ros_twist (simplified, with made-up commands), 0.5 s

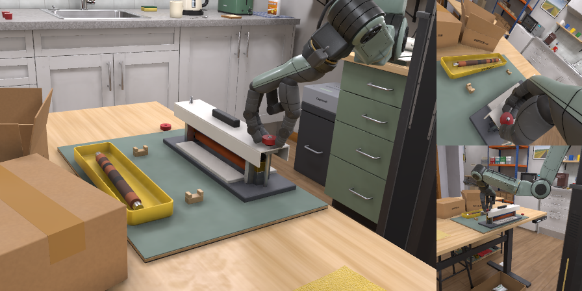R 452 281 127, 0 0 -100, 67 -74 0, 22, tips 19 35 148, 31 76 149, 8 76 149, -14 52 67. Base. Camera 714 1079 421, -19 -91 -36, -98 18 5

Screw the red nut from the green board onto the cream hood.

twist: {linear: {x: 0.001, y: 0.001, z: -0.001}, angular: {x: 0.00, y: 0.00, z: 1.41}}
gripper: {position: 0.033}
thumb: {thumb_x: 0.000, thumb_y: -0.017, thumb_z: -0.001}
index: {index_x: 0.000, index_y: 0.014, index_z: 0.001}
middle: {middle_x: 0.000, middle_y: 0.016, middle_z: 0.001}
ring: {ring_x: 0.000, ring_y: -0.002, ring_z: 0.004}
cmd_vel: {linear: {x: 0.000, y: 0.000}, angular: {z: 0.000}}
